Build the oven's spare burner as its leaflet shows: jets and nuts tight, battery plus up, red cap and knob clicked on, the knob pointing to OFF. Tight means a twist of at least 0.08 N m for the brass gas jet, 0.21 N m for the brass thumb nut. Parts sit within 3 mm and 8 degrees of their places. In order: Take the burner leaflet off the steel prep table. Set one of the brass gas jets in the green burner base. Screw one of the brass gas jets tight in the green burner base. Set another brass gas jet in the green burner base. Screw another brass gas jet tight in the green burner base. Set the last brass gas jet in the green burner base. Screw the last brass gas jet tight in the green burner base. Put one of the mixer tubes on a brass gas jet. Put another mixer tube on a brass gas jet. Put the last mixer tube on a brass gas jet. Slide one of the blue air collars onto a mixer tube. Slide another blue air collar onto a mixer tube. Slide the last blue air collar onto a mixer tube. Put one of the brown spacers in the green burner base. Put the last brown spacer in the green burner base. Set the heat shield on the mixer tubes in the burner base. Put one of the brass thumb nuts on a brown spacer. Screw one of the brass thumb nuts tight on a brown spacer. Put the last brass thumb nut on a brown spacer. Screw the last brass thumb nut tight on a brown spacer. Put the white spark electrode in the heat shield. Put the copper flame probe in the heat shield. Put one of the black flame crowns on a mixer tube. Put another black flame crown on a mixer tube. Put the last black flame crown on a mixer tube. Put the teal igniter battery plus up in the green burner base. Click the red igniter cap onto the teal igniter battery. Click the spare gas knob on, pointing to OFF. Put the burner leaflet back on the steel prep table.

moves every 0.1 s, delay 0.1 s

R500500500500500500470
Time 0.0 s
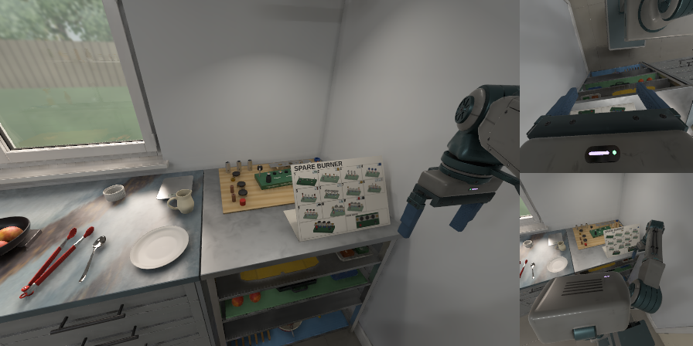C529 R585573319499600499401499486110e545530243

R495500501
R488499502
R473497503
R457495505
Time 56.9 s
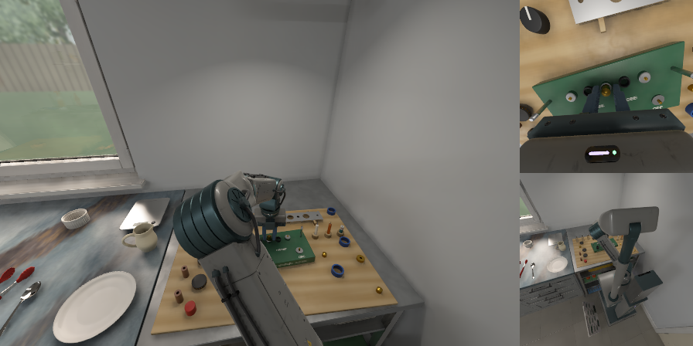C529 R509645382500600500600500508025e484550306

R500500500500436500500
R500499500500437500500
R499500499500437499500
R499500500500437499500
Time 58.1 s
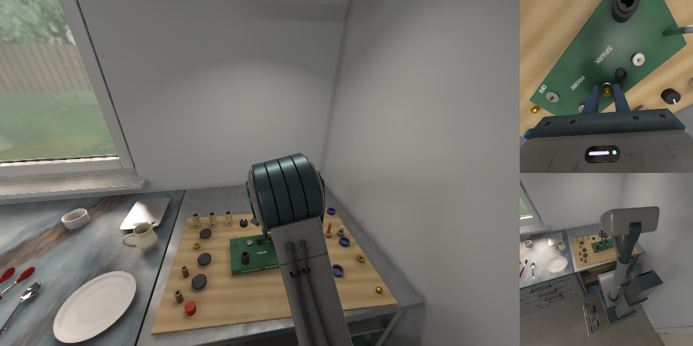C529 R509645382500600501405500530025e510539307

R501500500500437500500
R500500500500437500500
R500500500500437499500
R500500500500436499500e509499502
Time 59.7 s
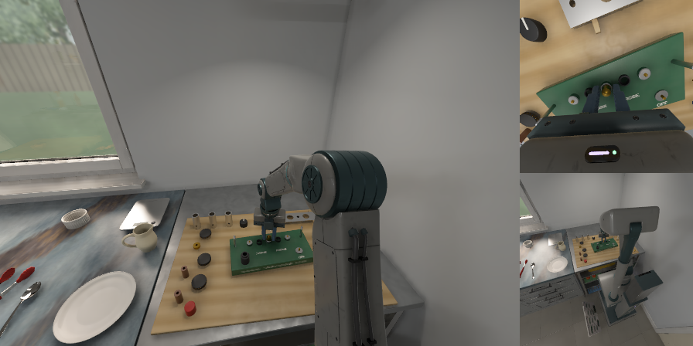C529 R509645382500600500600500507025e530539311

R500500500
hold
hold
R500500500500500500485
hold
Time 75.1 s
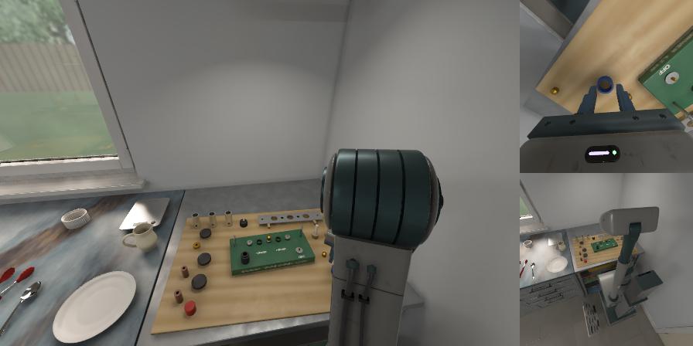C529 R570644350499600501408498540036e533530292

R553507472499460498500
R543506477500471499500
R533506483500480499500
R520508491500488499500e506504510
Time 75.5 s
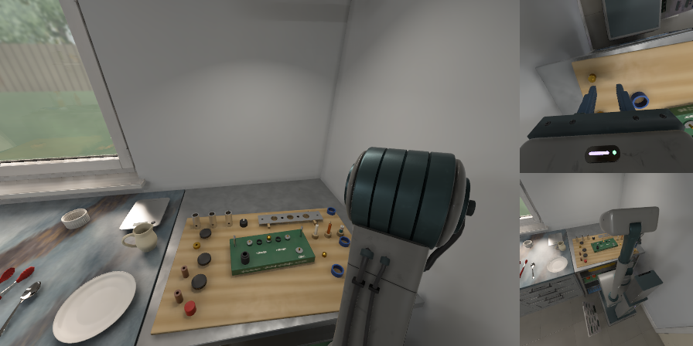C529 R588646340499600501400499494036e539531294

R509509496
R502506499
R500502499500500500500
R500500500
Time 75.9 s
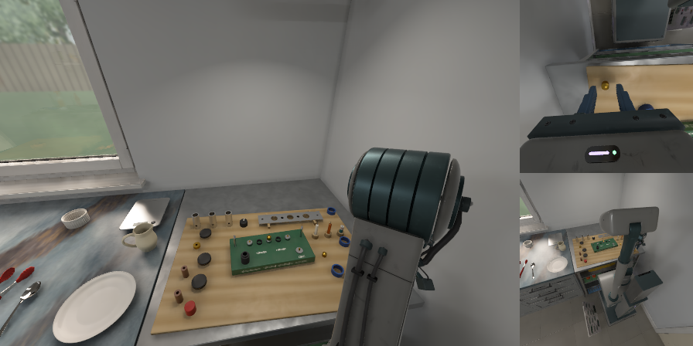C529 R594649337500600501401500483036e541532297

hold
hold
R501508502
R501515503499500499500
R501517503
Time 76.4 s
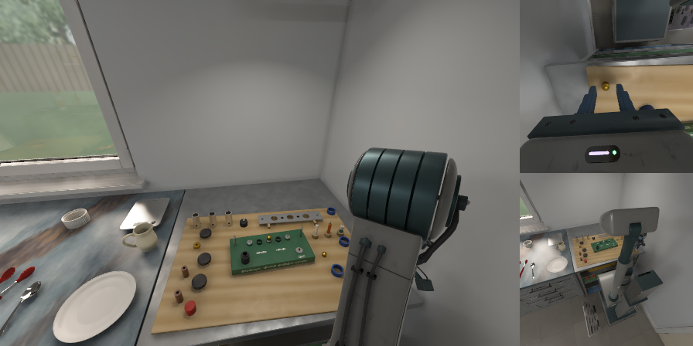C529 R594651338500600501401500483036e542533298

R500513501
R500508500
R500504500500500500473
hold
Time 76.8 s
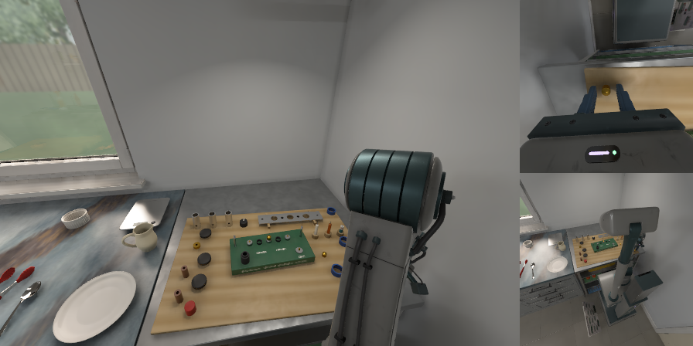C529 R594656339500600500401500483027e543535303

hold
hold
R500498500
R500493500
R498487502500498500500
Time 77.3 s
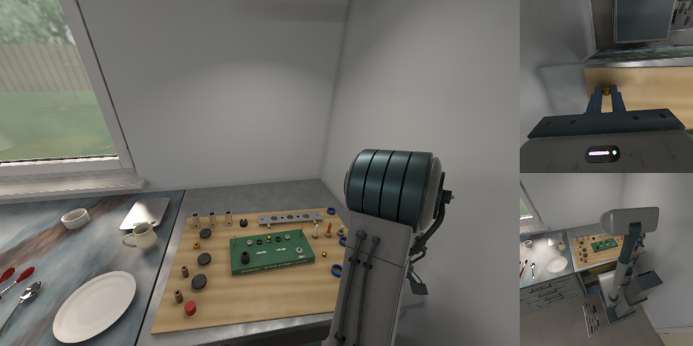C529 R594655338500600500401500483016e543535302

R489484508500489500500
R478485515500479500500
R465487524500464500500
R457489530500453500500
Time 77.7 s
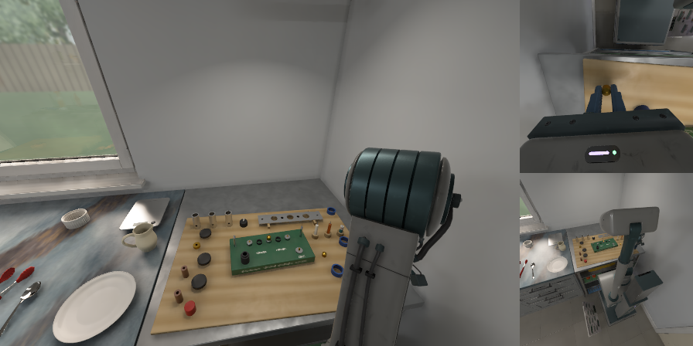C529 R588650343500600500407500464016e539532297

R455490532500446500500
R457490530500444501500
R459490528500444501500
R461491527500444500500
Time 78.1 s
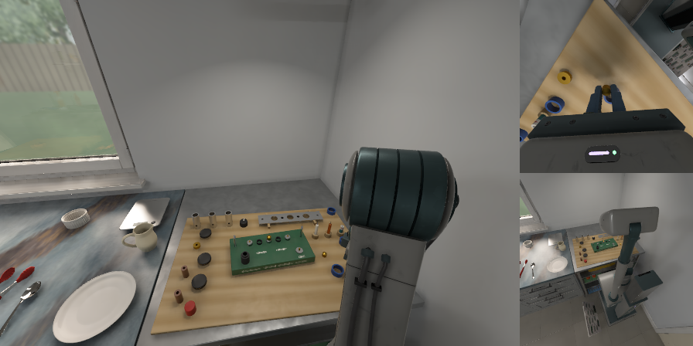C529 R571645355500600500457500410016e536532295

R461492527500443500500
R462492526500443500500
R462491526500443500500
R461491527501443500500e493503509
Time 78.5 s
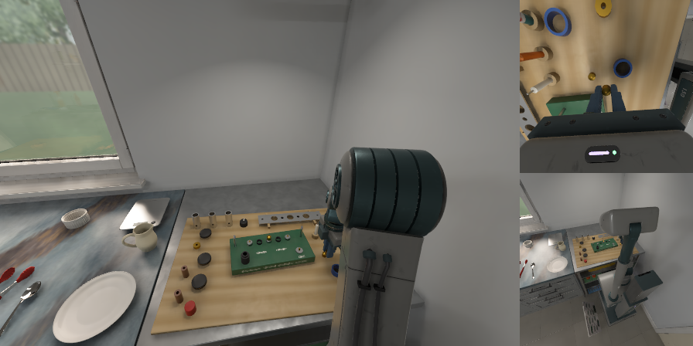C529 R555642366500600500534499406016e535532297

R459491529500443500500
R458491530500444500500
R459491528500450500500
R462493525500458501500
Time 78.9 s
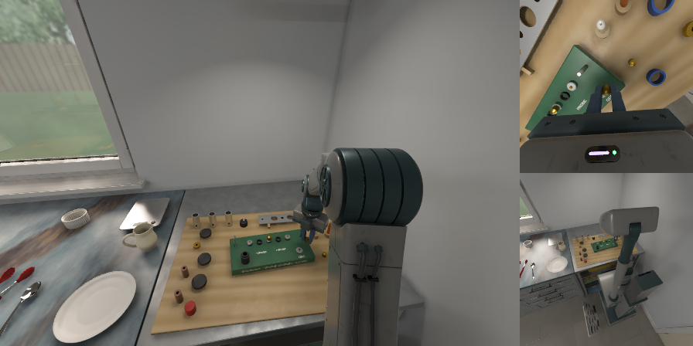C529 R539638377501600500591499458016e532534303

R470501520500468501500e506508516
R479509515500477501500e517509516
R490512508501488501500e517507512
R496510503
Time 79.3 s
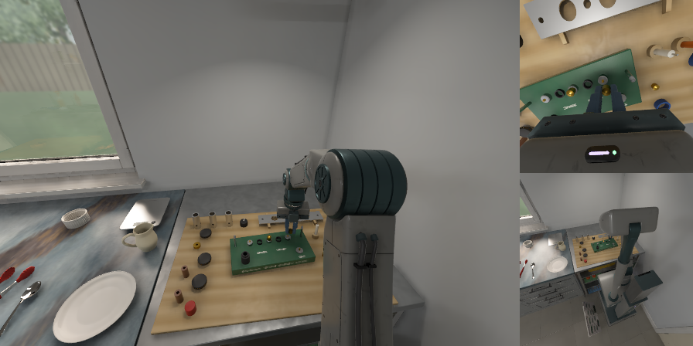C529 R528639385500600499600500499016e536538309

R499506500
R500503500500500500500
hold
hold
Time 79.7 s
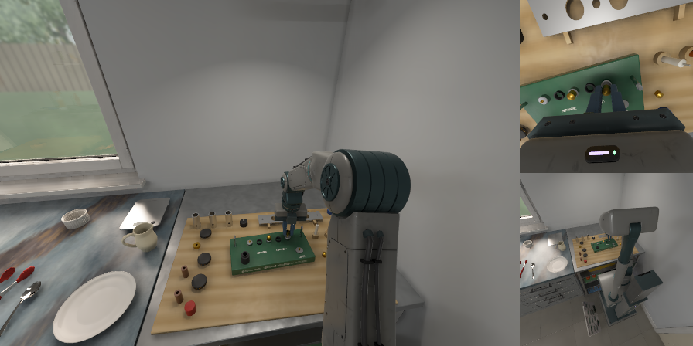C529 R527642385499600500600501500016e537538310

hold
R501503500500500499500
R501506499e504502503
R500508499e506502504
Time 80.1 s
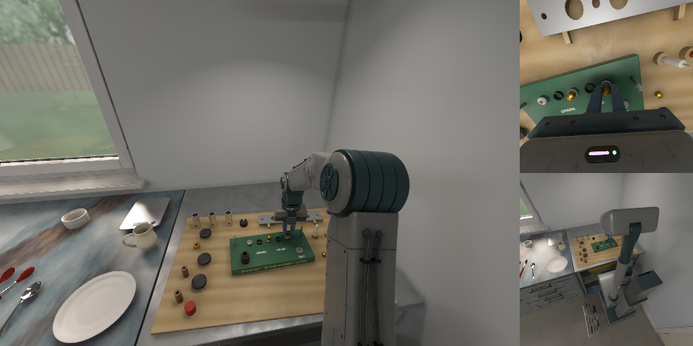C529 R527642385500600500600500500016e537538310

R500507500500504500500e505502503
R500504500500524500500
R500502500500547501500
R500502500500561501500
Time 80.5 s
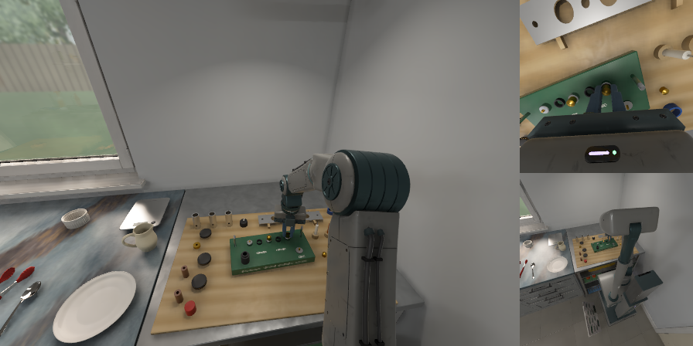C529 R527644385500600500595500469016e537539311

R500502500500564500500
R500502500500564500500
R500502500500564501500
R501502500500565501500
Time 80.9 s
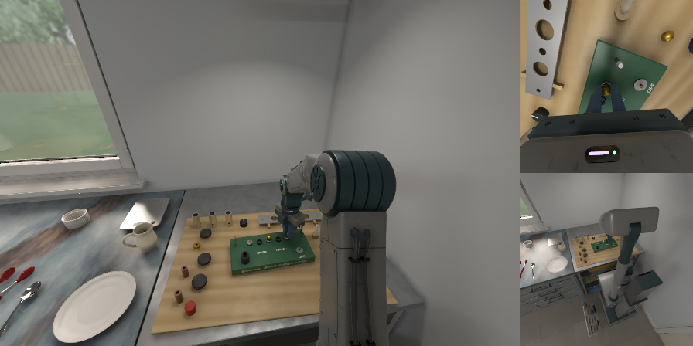C529 R527644385500600501537501407016e532538311

R501502500499565501500
R501502500499564500500
R501502500499564500500
R501502500500564500500
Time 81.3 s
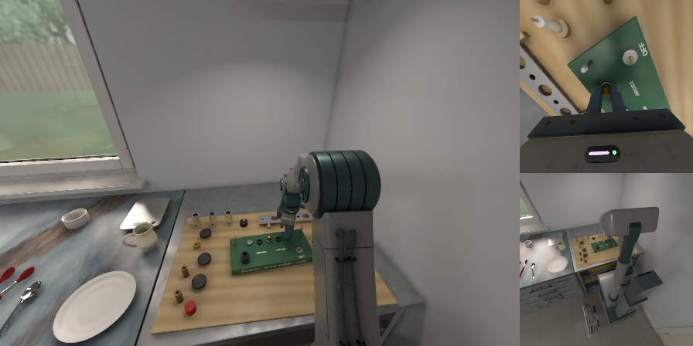C529 R527644386500600500461500408016e528538311

R501502500500564500500
R501503499500564501500
R501503499500565501500
R501503499500565500500e482503501
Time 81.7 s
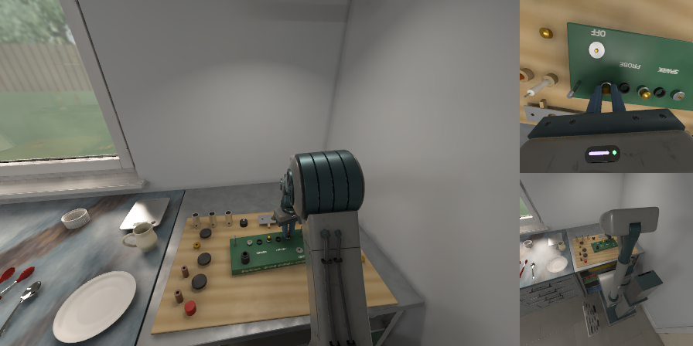C529 R527644386500600501402500483016e522539311

R501503499499564500500
R501503499499564501500
R501503499500564501500
R501503499500564500500
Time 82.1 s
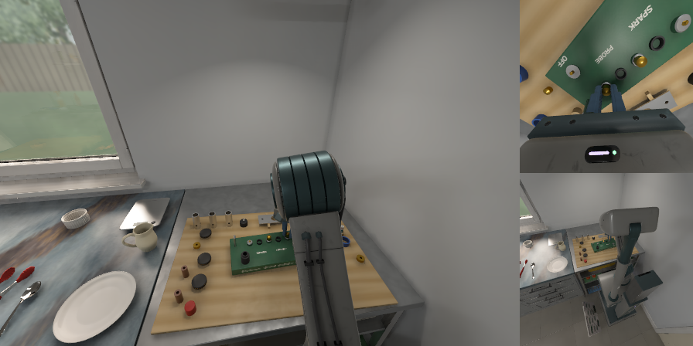C529 R527644386500600500424500565016e515540311

R502503499500564500500
R501503499500565500500
R501503499500565500500e478507502
R501503499500564500500
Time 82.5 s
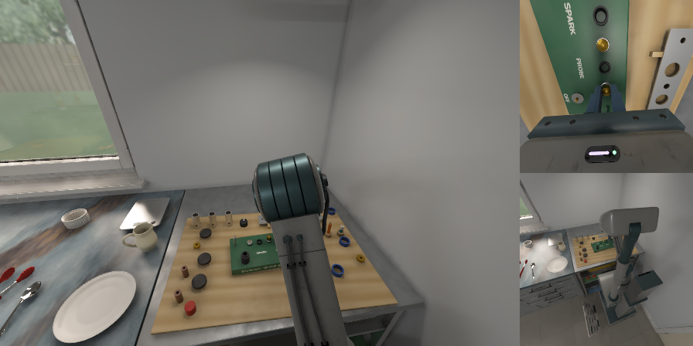C529 R527644386500600500503500600016e508542311

R501503499500564501500
R502503499500564501500
R502503499500564500500
R502503499500564499500e471515504
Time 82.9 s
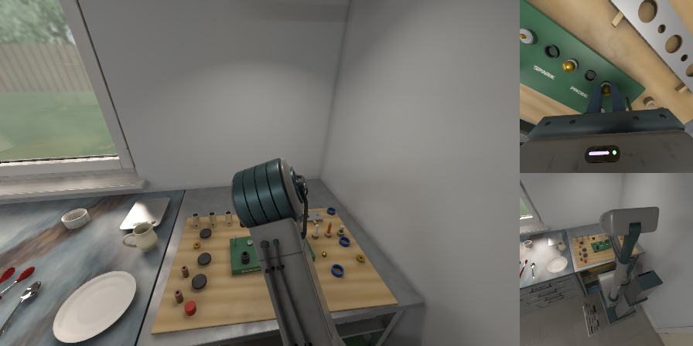C529 R527644385499600500579500562016e501545312

R502503499500565499500e467519505
R502503499500565500500
R502503499500560500500
R502503499500540500500
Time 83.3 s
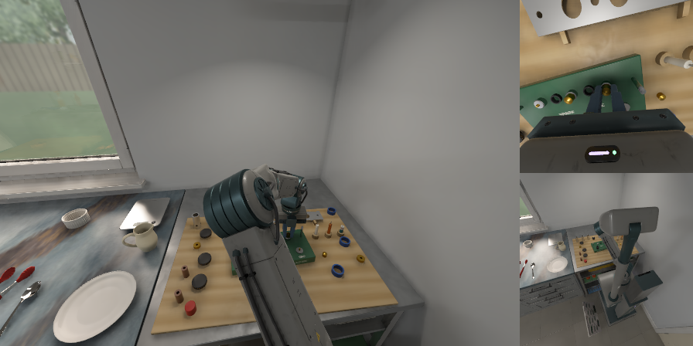C529 R527644385499600501598501479016e490551313

hold
hold
hold
R501500500500500500500
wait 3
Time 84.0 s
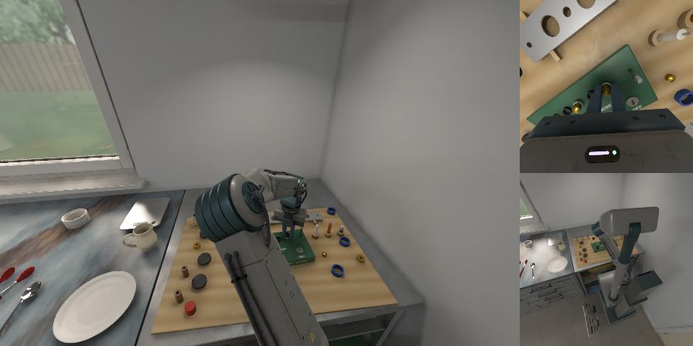C529 R527644385499600501594501465016e488553313

R500500500
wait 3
R501500500500500500510
R501500500500500500509
hold
hold
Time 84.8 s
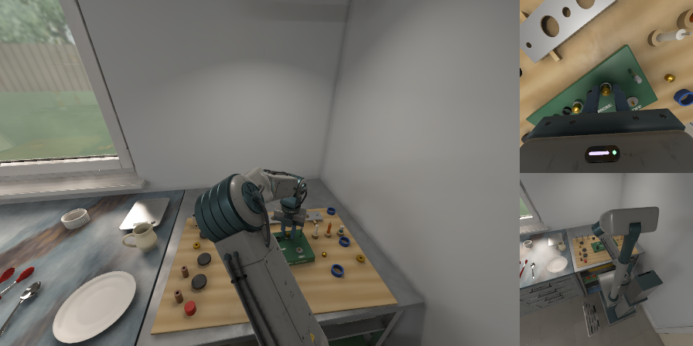C529 R527644385499600501594501465025e488553314

R500500500500495500500
R501501500499474499500
R502501499499451499500
R501501500500439499500
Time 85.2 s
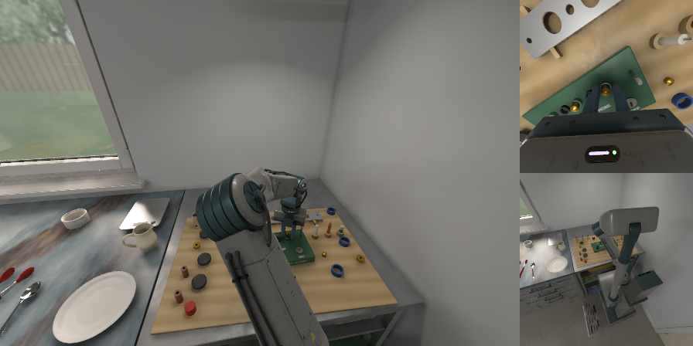C529 R527645385500600500599500487025e491550313

R501500500500437500500
R500500500500436500500
R500500501500436500500
R500499500500437500500
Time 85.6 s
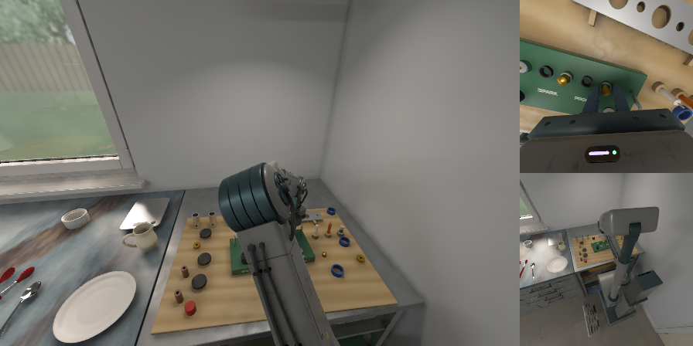C529 R527645385500600500572500569025e501545312

R500499500500437499500
R500500500500437499500
R499500501499437500500
R500500501499437500500
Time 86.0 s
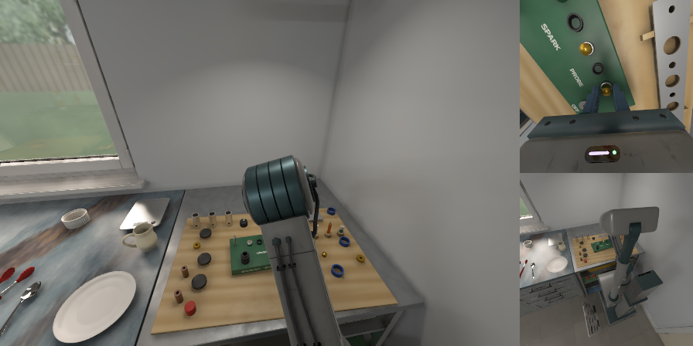C529 R527645385501600501504499600025e508542311

R500499500500437500500e515496499
R500500499500436500500
R499499500500436500500
R500500501500437499500
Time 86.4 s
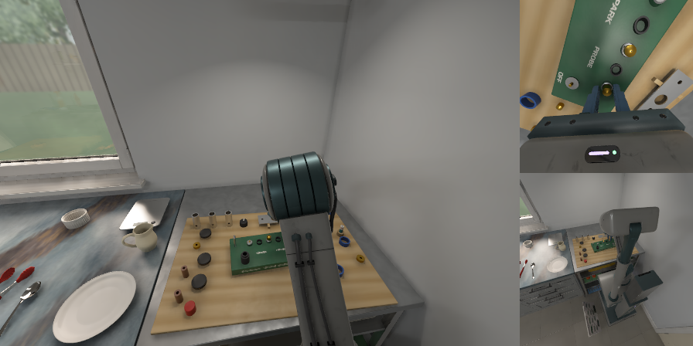C529 R527645385500600500418500557025e516540311

R500500500500437499500
R499500499500437499500
R500499500499437500500
R500500500499437500500
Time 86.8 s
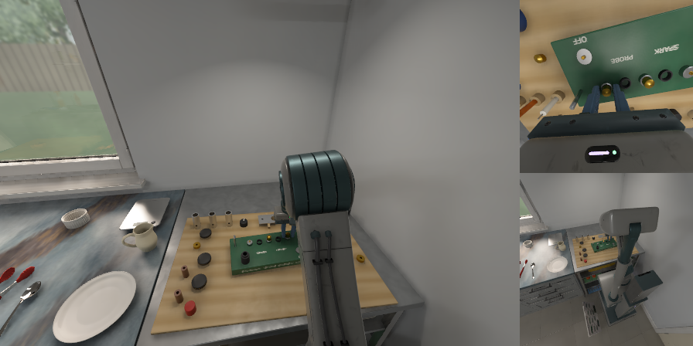C529 R527645385500600501404501473025e522539311

R500500500500436500500
R500500499500436500500
R500499499500437499500
R500500500500437499500
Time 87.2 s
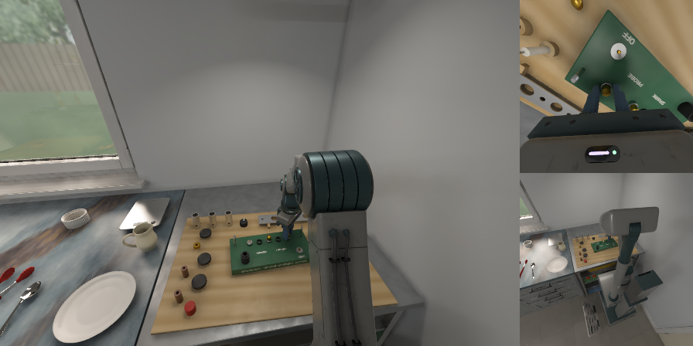C529 R527645385500600500460500408025e528539311

R500500500500437500500e509500500
R501500500500437500500
R500500500500437500500
R500500500500436500500
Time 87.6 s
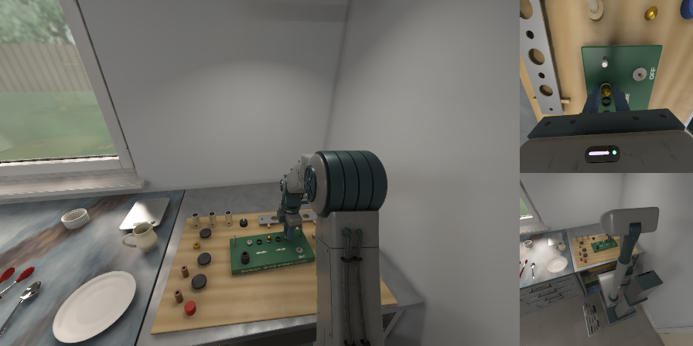C529 R527644385500600500535500406025e531539311

R500499500500436500500
R500499500500437500500
R500500500500443500500
R500501500500464500500
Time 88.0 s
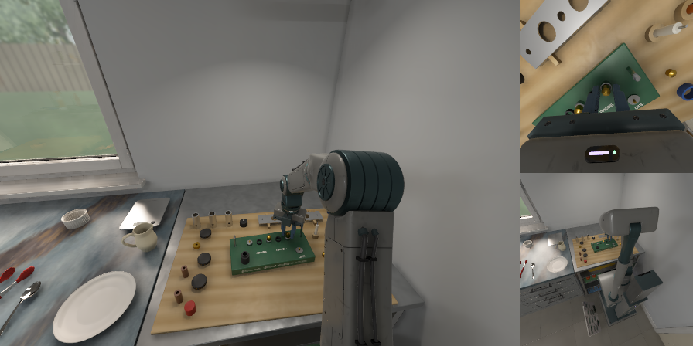C529 R527644385500600500598500478025e538539312

R500500500500485500500
hold
hold
R500500500500501500485
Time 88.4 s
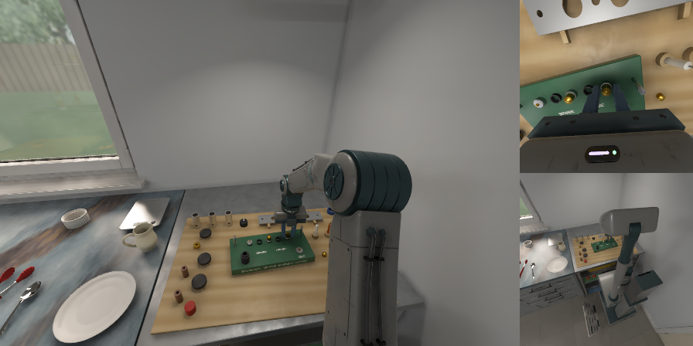C529 R527644385500600500600500501025e539539312

hold
R500500500501505500500
R500501500500525500500
R500501500500547500500
